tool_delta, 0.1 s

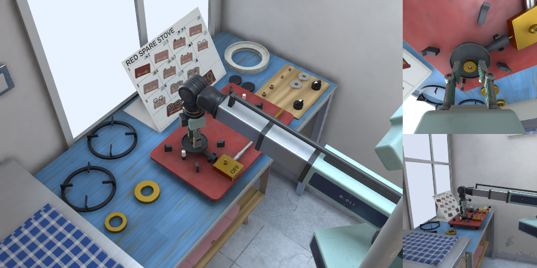R -25 1143 978, 0 100 0, 37 0 -93, 36. Base. Camera 1241, 0 75 66, 100 0 0

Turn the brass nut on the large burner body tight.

R500500500500500429500 B500500500
